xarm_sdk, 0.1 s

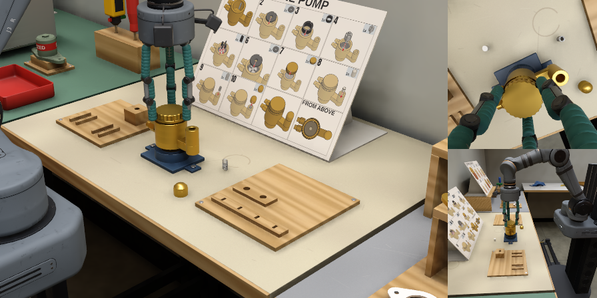R 471 124 105, 0 0 -100, 28 -96 0, 57. Camera -300 -847 633, 61 65 -44, 73 -69 -1
arm.set_servo_cartesian([471.3, 124.2, 105.0, -179.9, -0.2, 16.2])
arm.set_gripper_position(375)

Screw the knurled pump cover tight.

arm.set_servo_cartesian([472.3, 124.1, 107.0, -179.9, -0.2, 16.2])
arm.set_gripper_position(443)
